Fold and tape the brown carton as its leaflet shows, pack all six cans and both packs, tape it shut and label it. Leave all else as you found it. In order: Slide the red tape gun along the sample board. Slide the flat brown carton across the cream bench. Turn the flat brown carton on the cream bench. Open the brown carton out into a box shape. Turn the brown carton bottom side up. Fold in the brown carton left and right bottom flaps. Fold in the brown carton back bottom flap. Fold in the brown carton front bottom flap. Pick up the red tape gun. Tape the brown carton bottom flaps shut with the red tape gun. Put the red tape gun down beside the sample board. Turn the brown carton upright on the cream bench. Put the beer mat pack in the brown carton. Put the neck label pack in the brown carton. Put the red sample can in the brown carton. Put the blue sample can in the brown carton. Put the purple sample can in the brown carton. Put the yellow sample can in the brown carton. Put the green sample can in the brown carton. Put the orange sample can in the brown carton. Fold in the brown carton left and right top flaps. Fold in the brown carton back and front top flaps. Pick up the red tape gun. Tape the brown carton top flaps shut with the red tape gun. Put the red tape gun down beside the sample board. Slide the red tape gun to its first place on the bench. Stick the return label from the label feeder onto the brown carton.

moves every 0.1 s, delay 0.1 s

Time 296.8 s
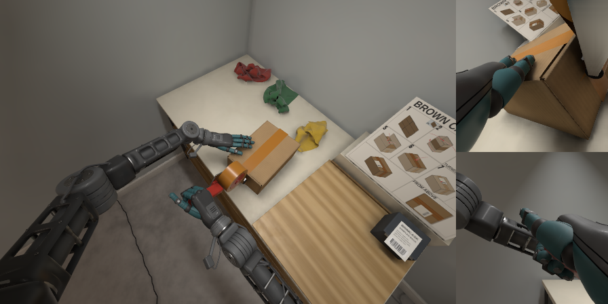C562 R465637284419548533490433573000t566595579i522542572m505539570r489539573e567647185 L502678344535594504406535495030t556396575i526356594m504345600r482354595e413610278 E510562

R519474519491500508500r499502493 Li499505506m497523520r499503503
R520476519491500507500
R520478518492500507500m500502494 Li499505506
R518482516494500506500 Li499505507m496523520
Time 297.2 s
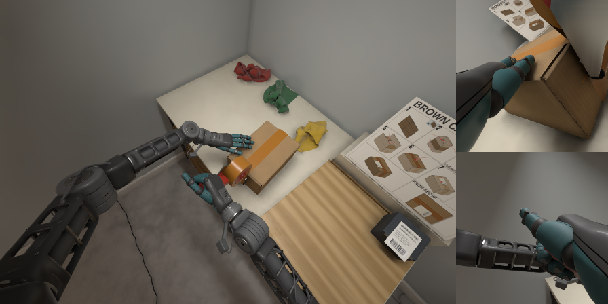C562 R472627291412540526499444583000t566595579i522542572m505539570r488539572e567647190 L502678344535594504406535495030t556396575i527357595m505346601r482355596e413610278 E510562

R515486513495500504500
R509492508 Lr500502503
R505497504500500498500 Lm496524520r500502504
R503500501m500502494 Lr500503504
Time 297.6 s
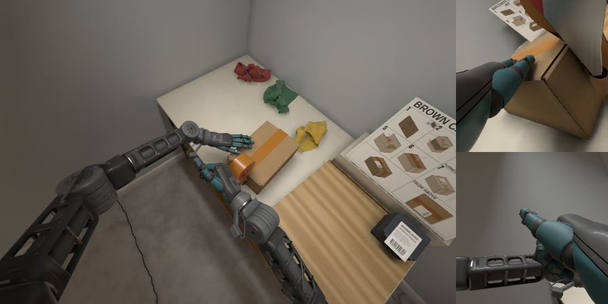C562 R476621295409535523503451587000t566595579i522542572m505539570r488539572e568647193 L502678344535594504407535495030t556396575i527356596m505346601r482355596e413610278 E510562

Lr500505506
R501501499
R495504493504500496500 Lm496524520
R489508485505500494500
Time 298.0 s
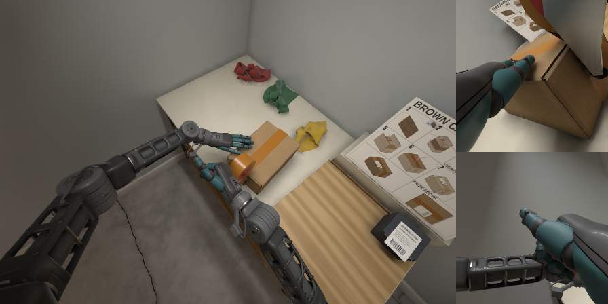C562 R475622294409535524503450587000t566595579i522542572m505539570r488539572e567647192 L502678344535593504407535496029t556396575i527357597m505346602r482355598e413610277 E510562

R482511477506500493500 Li498505506r500505505
R477513472506500493500m500502494
R475514470506499492500
R478515470504499491500 Li498504505
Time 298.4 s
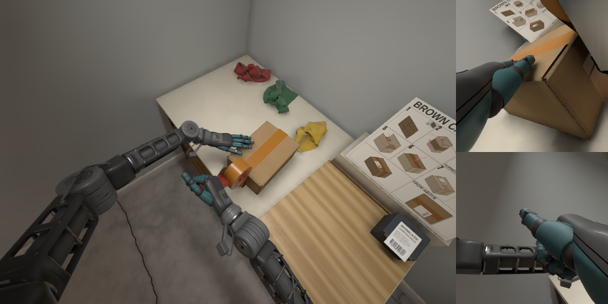C562 R467627284412540526499445583000t566595579i522542572m505539569r488540571e563647183 L502678344535593504407536496029t556396575i527357597m505347602r482356598e413610277 E510562

R487515472501498488500 Lm495524519r501504504
R496517474498496485500
R507518477495494482500
R515520480492494479500e509498494 Li499505505
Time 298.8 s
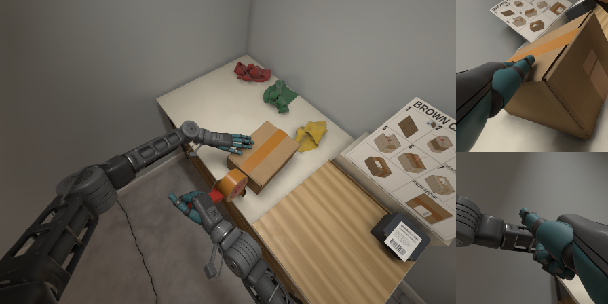C562 R465635273419555520486448584000t566595579i522542572m505539569r488540571e562646176 L502678344536593504407536496029t556396575i526357598m505347602r482356598e413610278 E510562

R519520481490494477500e509498498 Li499504504m495523519
R519520481489493476500e509500504
R519520482490493476500e510501510 Li499504503
R519520483490493477500e508502512 Lm495523519
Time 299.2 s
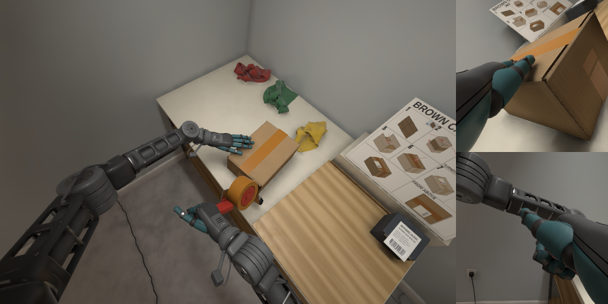C562 R473645266438578504466468588000t566595579i522542572m505539569r488540571e566645177 L502678344535593504407536496029t556396575i526357597m505347602r482356598e413610277 E510562

R516517485491494480500e506503512 Lr500503504
R512513488493495484500 Li499505505
R506507492497497489500 Lr500503504
hold
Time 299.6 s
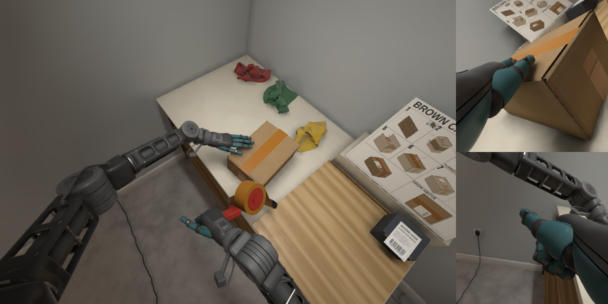C562 R479651260455589491455486588000t566595579i522542572m505539569r488540571e568646180 L502678344535593504407536496029t556396575i527357597m505347602r482355598e413610277 E510562

Li499505506r500502503
R501499500 Lm494523519r500502502
R502498501
R511491508500501500500 Li499504505r500502502
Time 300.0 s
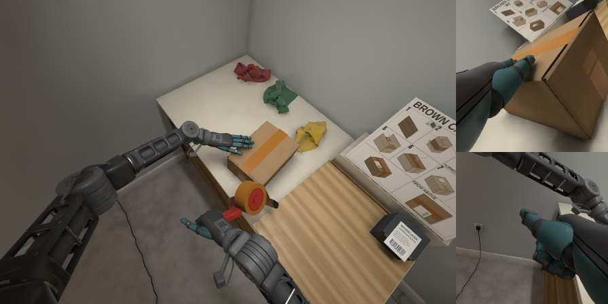C562 R479651260455589491455486588000t566595579i522542572m505539569r488540571e568646181 L502678344535593504407535495029t556396575i526357597m505347602r482355598e413610277 E510562

R521482517498503502500
R532473526496504503500 Li500505505r501503503
R538468531496505504500 Li500504504
R541465534496505504500
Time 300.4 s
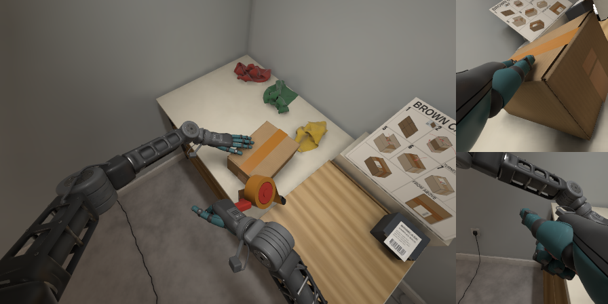C562 R490641270449585488461489591000t566595579i522542572m505539569r488540571e571646188 L502678344535593504407535496029t556396575i527357597m505346602r482355598e413610277 E510562

R542465534495505504500 Li500504505
R542465534495506504500
R542466534496506504500 Li500505505
R541468534497506505500 Li500504504
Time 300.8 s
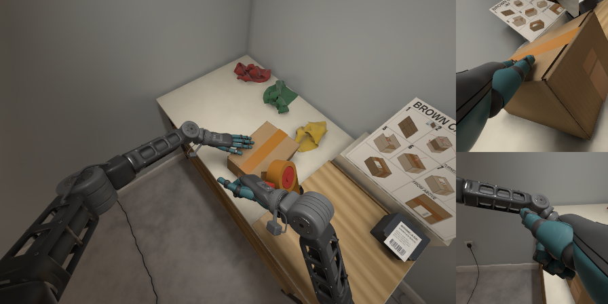C562 R508625286439578486470493595000t566595579i522542572m505539569r488540571e573645201 L502678344535593504407535496029t556396575i527356597m505346602r483355597e413610277 E510562

R541470537498506506500
R540473540500506508500 Li500505505
R539476542502506509500
R538478543503506510500e517489523
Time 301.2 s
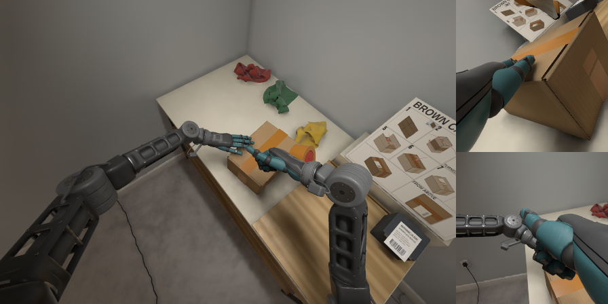C562 R524614302427568491479490597000t566595579i522542572m505539569r488540571e576642213 L502678344535593504407535496029t556396575i527357597m505346602r483355597e413610277 E510562

R538479544504507510500e518488522
R539479545504508510500e511489523
R537480545504508511500e502490525
R531481547504507511500e500488527
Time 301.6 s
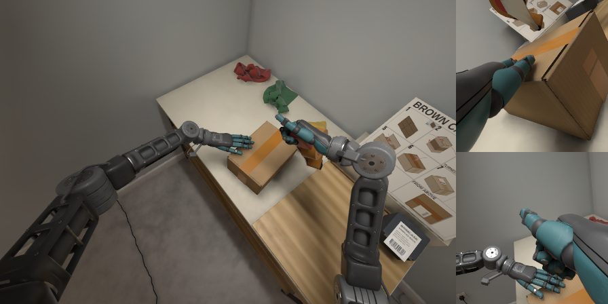C562 R537606319417556500489485598000t566595579i522542572m505539569r488540571e580638222 L502678344535593504407535495029t556396575i527357597m505346602r483355597e413610277 E510562

R525482550504507511500e507485527 Lr500502503
R516484554504508511500e504484528
R510487557504509512500e504482528 Li499505506m493524519
R504488559504509513500e500480528 Lr500501501
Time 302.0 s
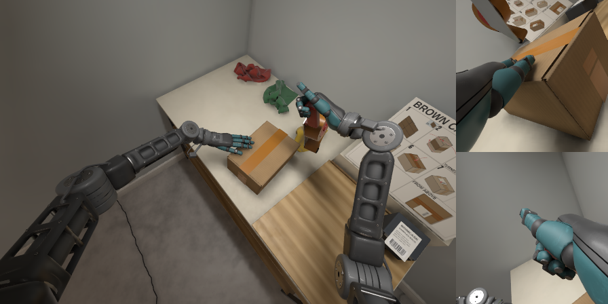C562 R544599341408539511503480598000t566595579i522542572m505539569r488540570e580631234 L502678344535593504407535495029t556396575i527357597m505346602r482355598e413610277 E510562

R502489558504508513500e501479528 Lr500502502
R501490551504507511500e501479526
R501493540503506508500e503481520 Lr500502502
R501496523502505503500e503488510 Li500505505
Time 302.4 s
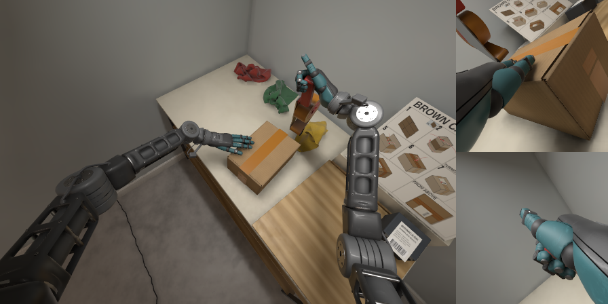C562 R545594364404519521517477596000t566595579i522542572m505539569r488540570e581622245 L502678344535593504407535496029t556396575i526356597m504347602r482355597e413610277 E510562

R500499508501503500500e503496503 Lr500503502
Re502500499 Li500505505
hold
R500501500500500499500 Lr501503504
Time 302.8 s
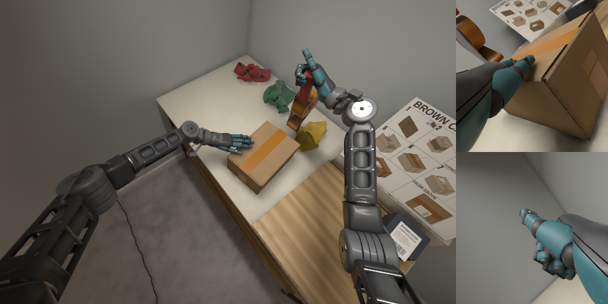C562 R545594365405519523518477596000t566595579i522542572m505539569r488540570e581622246 L502678344535593504407535496029t556396575i526357597m504347602r482356597e413610278 E510562

R504507503499499502500
R509514507497498505500e502495504
R513522509496498507500e504493506 Lr501502503
R514526510496498508500e501492507
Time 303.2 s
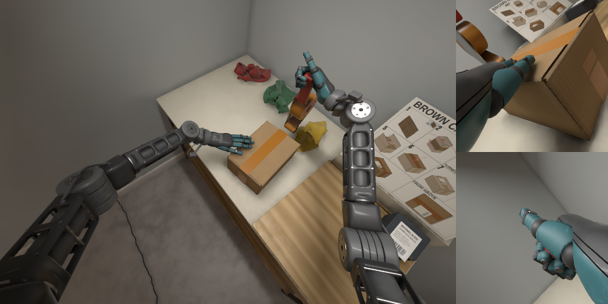C562 R549600368403511520518483597000t566595579i522542572m505539569r488540570e581620247 L502678344535593504407535496029t556396575i527357597m504347602r482355598e413610278 E510562

R511528507496498507500
R506524504495499506500 Li501504505r500502501
R501518500493500506500 Lr501502502
R497512497492500507500 Lm494523520
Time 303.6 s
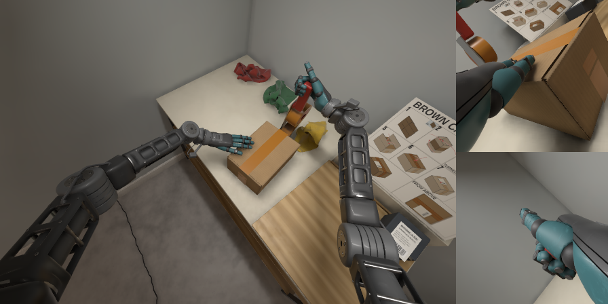C562 R551608370402503518518492598000t566595579i522542572m505539569r488540570e579619249 L502678344535593504407535496029t556396575i527356597m504347602r482355597e413610277 E510562

R495505495491500507500
R494500494491500507500 Li501504504
R495500495493500506500m500502495 Lm493523519
Ri501501494 Li500504504m493524520r500503503
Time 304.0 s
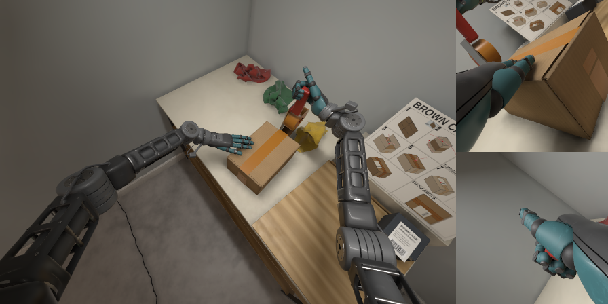C562 R550609368402497518518500598000t567594580i521539573m505539569r488541569e579621247 L502678344535593504407535496030t556396575i527356596m505346602r483355597e413610277 E510562

R496501498 Li500505505
Rm501502494 Lm493522519
R496500498 Lr499502502
R492497494497501502500e504505493 Lm493522518
R487492489499500500500e506508489 Li499505505
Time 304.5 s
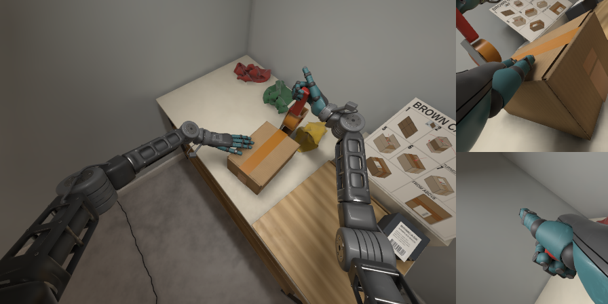C562 R549609367402498518518499598000t567594580i522539572m504538568r488541569e580622246 L502678344535593504407535496030t556396575i527356596m505346602r483355597e413610277 E510562

R482489484501500498500e506512485
R480489480502500497500e504514483 Lm493523519r500502503
R477491478503501496500e503514481 Li500505506
R476495477504501496500e502514481
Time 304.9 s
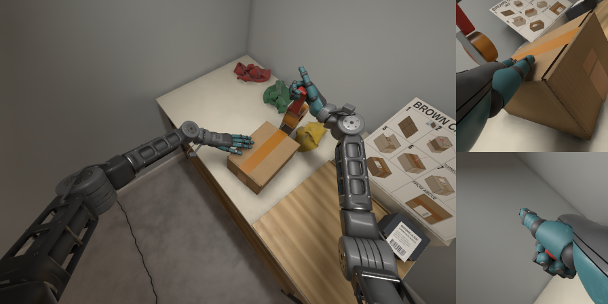C562 R542604360402507518517486598000t567594580i522539572m504538568r488541569e581626240 L502678344535593504407535496029t556396575i527357597m505346602r482355598e413610277 E510562

R475499476505500495500e500514481 Lr500502502
R475502476506500494500e499514481 Lm493523518
R475504476506500493500e499513481
R475507476507500493500e498513481
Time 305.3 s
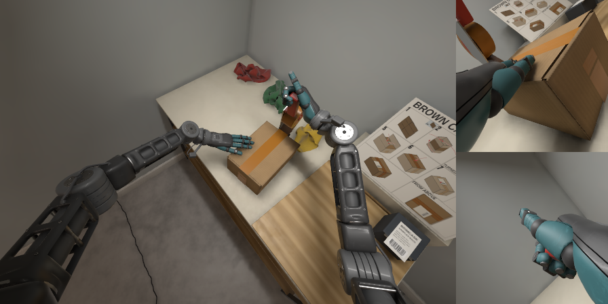C562 R534605352403516519515473595000t567594580i522539572m505538568r488541569e581631233 L502678344535593504407536496029t556396575i527357597m505347602r482355597e413610277 E510562

R475508476507500493500e497512480
R476510476507500493500e497512480 Lm493524519
R476510476506500493500e497511481
R476511476506500493500e497511481
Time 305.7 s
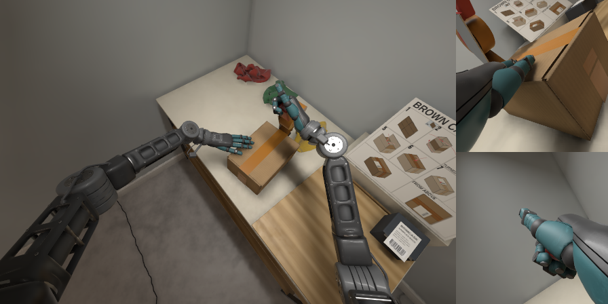C562 R526609344406526522510458590000t567594580i522539572m505538568r488541569e580636226 L502678344535593504407536496029t556396575i527357597m505347602r482355597e413610277 E510562

R475511476507500493500e497509481 Li499505505
R476514476507500492500
R477515477506500493500
R478514477506500494500i500501494
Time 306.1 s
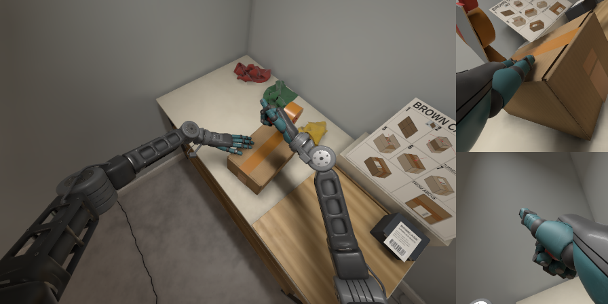C562 R518614335410535526503446584000t567594580i522539572m505538568r488541569e579639219 L502678344535593504407535496029t556396575i526357597m504347602r482355597e413610277 E510562

R477511477504500496500e498507482 Lm493524520
R477510476502501497500e502505482
R478509477501500498500e500505483 Lr500502502
R478508477501500499500e496506483 Li500505506m493524520
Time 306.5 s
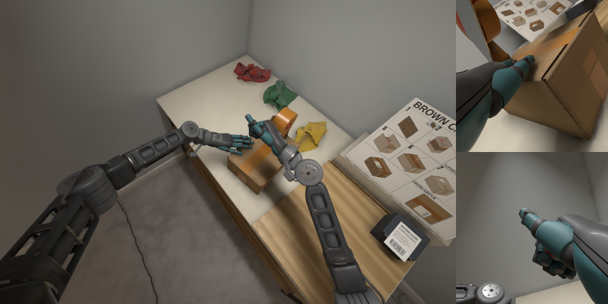C562 R509618326413539528499440580000t567594580i521539571m505538568r488541569e580641212 L502678344535593504407535496029t556396575i526357597m504346602r482355597e413610277 E510562

R477508477502500499500
R477509475502500499500
R476510474502500498500
R474510473502500498500 Li500505505
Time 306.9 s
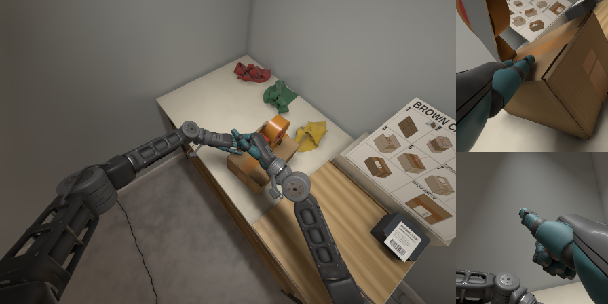C562 R498622315415542531496436577000t567594580i521539571m505538568r488541569e577644205 L502678344535593504407535496030t556396575i526356597m504346602r482355597e413610277 E510562

R474511473502500498500
R475511474502500498500
R478510478502500499500e488504482 Lm493525520
R482507481501499500500e490503485 Lr500502503
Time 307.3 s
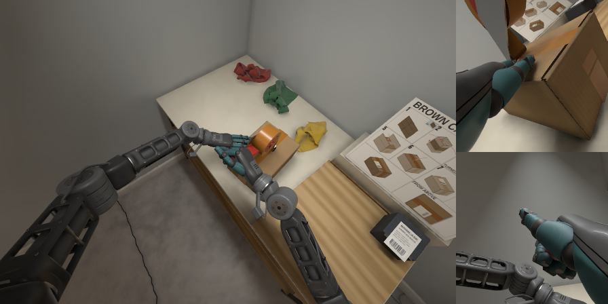C562 R489626306417544533494433574000t567594580i521539571m505538568r488541569e572646197 L502678344535593504407535496030t556396575i526356597m504346602r482355597e413610277 E510562

R490505489500499500500e495502491 Li501505506
R496502495e498501497
Re500501499 Lr501502502
Li501504505r501501501
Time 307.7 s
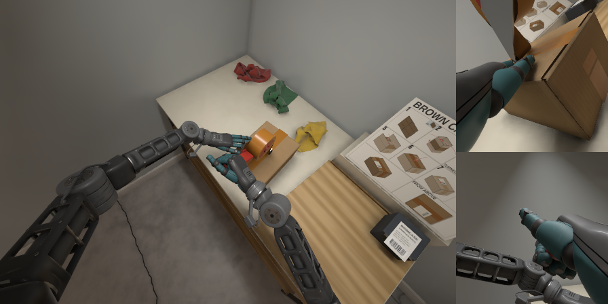C562 R487626304417545533492433574000t567594580i521539571m505538568r488541569e571646195 L502678344535593504407536496030t556396575i527356597m504346602r482355597e413610277 E510562

R499501498 Li501504504
R494504493500500501500 Lr500502502
R487507486501500500500 Li500505506
R481510480501500499500 Li500504504
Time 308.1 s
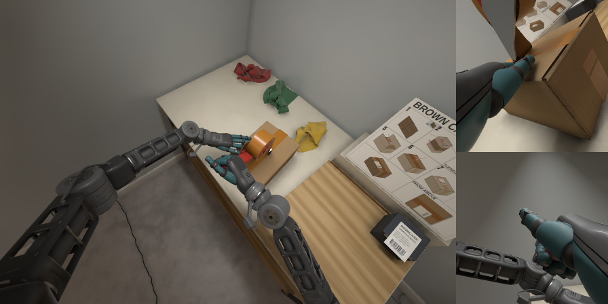C562 R484628301417546533491431572000t567594580i521539571m505538568r488541569e570646193 L502678344536593504407536496029t556396575i527357598m504347602r482355598e413610277 E510562

R476511476502500498500 Lr500502502
R475512474502500498500 Lm494524519
R474513473502500498500e488500479 Li501504503
R475513473502500498500e489500480 Li501504503
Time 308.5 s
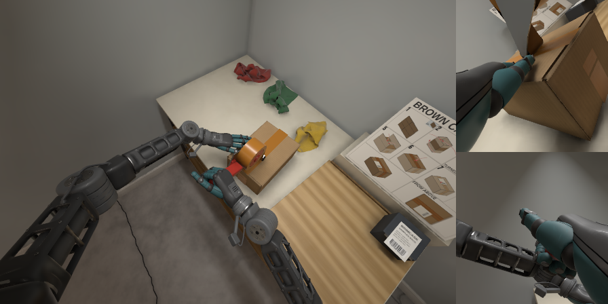C562 R476632292420548535488429569000t567594580i521539571m505538568r488541569e565647185 L502678344536593504407536496029t556396575i527357598m504347603r482356598e413610277 E510562

R476512474502500498500e489499481 Li501504502
R478511476502500499500e490499483 Li500503501
R479510478502500499500e491498485 Li500502500
R480510480502500499500e493498487 Li500504502
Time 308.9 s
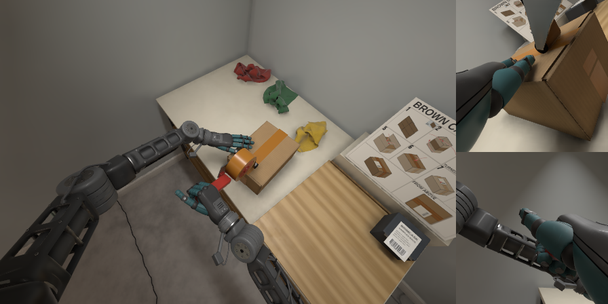C562 R467637283422550538484426565000t567594580i521539571m505538568r488541569e561646178 L502678344535593504407535496029t556396575i527357596m504347602r482355597e413610277 E510562

R482510482501500499500e494498489 Li500503502
R483510483502500498500e495499491
R484509484503500497500e495499493 Li500502502
R484509486504500496500e495499495
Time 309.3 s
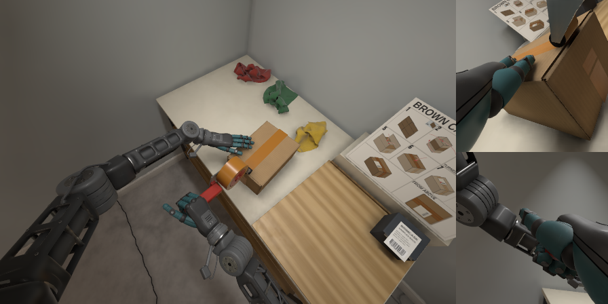C562 R460641276425552541481424562000t567594580i521539571m505538568r488541569e559646174 L502678344535594504407535496029t556396575i527357595m504346601r482355597e413610277 E510562

R485510489505500496500e496500497 Li500502504r501502502
R487513492505500496500r500501496e498501501
R489513494505500495500r500501495e500501503
R492513496504500495500e501500505 Li500504504r501502503
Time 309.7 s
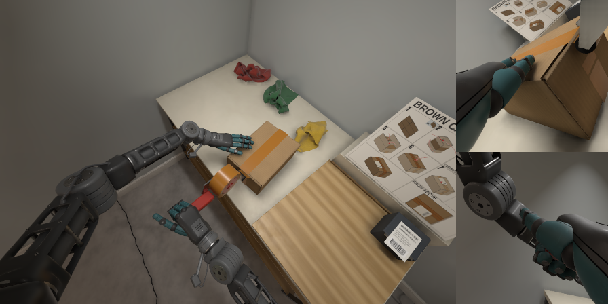C562 R454647272427553544477421557000t566595579i522540571m505538568r488539569e558646174 L502678344535594504407535496030t556396575i527356596m504346601r482355597e413610278 E510562

R496511498e502501505 Li500504504r500503504
R499506499502499497500e502501503 Lr500502503
Li500503504
R500499499502500497500
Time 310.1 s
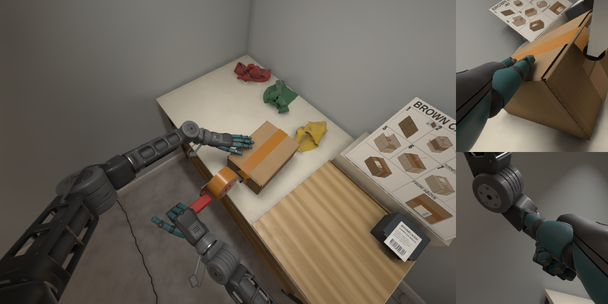C562 R453649272427553544476421556000t566595579i522540571m505538568r488539569e559646176 L502678344535594504407535496029t556396575i527357596m504346601r482355597e413610278 E510562

R500499499
R500499499502500497500r500502495 Li500503505m494525521r500502502
hold
R503500501502500498500
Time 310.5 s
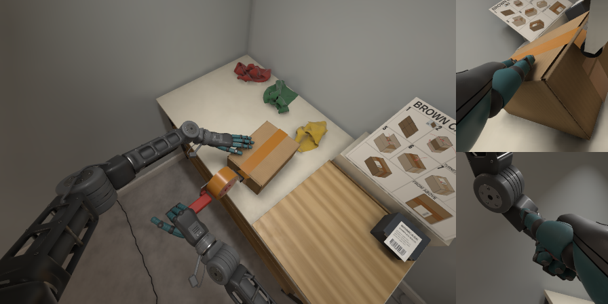C562 R453649272428553545475420555000t566595579i522540571m505538568r488539569e559646176 L502678344535594504407535496030t556396575i527356596m504346601r482355597e413610277 E510562

R505500502502500498500 Lm494526521r501503503
R507500504503500497500
R507499504503501496500 Li500503504
R507500505503501495500
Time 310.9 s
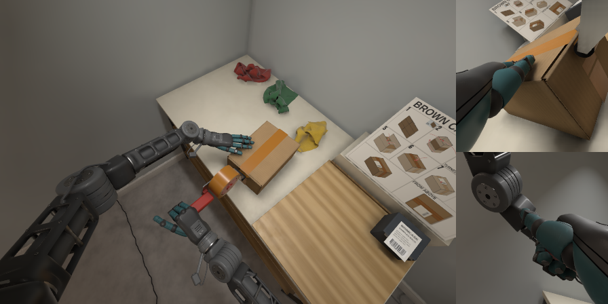C562 R456649274429553546475420554000t566595579i522540571m505538568r488538569e561646177 L502678344535593504407535496030t556396575i527356597m504346602r483355597e413610277 E510562

R506501505503500495500 Li500503503
R505501505
R505501505503500496500m500503494r500502494 Li500503502m495526520
R504500504 Lr500502503
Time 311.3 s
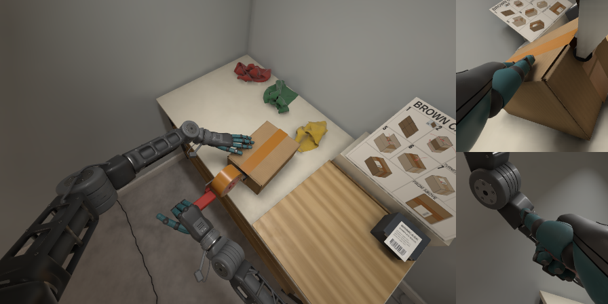C562 R457649275430554547473419553000t566595579i522540571m506537568r489537570e562646178 L502678344535593504407536496029t556396575i527357597m504347602r483355597e413610278 E510562

hold
Li501502501
Li501502501r500502502
R503500502 Li501502500r500503503
R503505502 Li501501499m495525520
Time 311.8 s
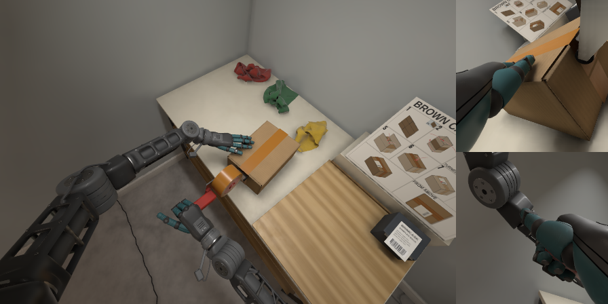C562 R457649276430554547473419553000t566595579i522540571m506537568r489537570e562646179 L502678344535593504407536495029t556396575i527357598m504347602r482355598e413610278 E510562

R503511502 Li501501499r500502502
R503515502 Li500502500
R502514503504499496500
R502514503
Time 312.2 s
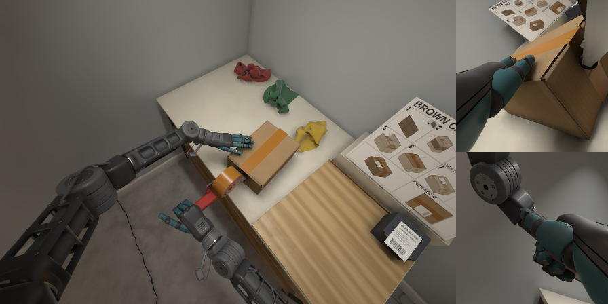C562 R457655276430554547473419553000t566595579i522540571m506537568r489537570e564646181 L502678344535594504407535495030t556396575i527357595m504346601r482355597e413610278 E510562

R503513503 Lr501503503
R503509502503500496500r499503493 Li500501502
Lr501503504
Li500501503m495527522
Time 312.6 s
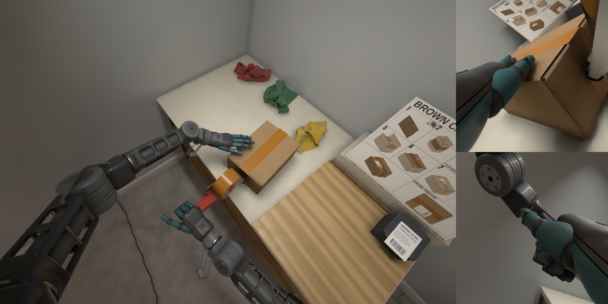C562 R457658276430554548473419552000t566595579i522540571m506537568r489536570e565646183 L502678344535594504407535495030t556396575i527357595m504346601r482355597e413610278 E510562

Li500502503
R504498503 Lr500503503
R506490505500499499500 Li500502503
R509480509497500502500 Li499503505
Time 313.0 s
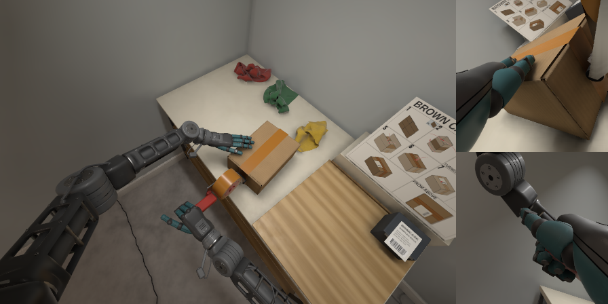C562 R457657276430554547474419553000t566595579i522540571m506537568r489536570e565646183 L502678344535594504407535495030t556396575i527356595m504346601r482354597e413610278 E510562

R513471512495500505500 Li499504505m496528522r500504504
R515466515493500506500 Li499503504
R518465517492499507500 Lr501504504
R519467518492499507500 Lm496528522
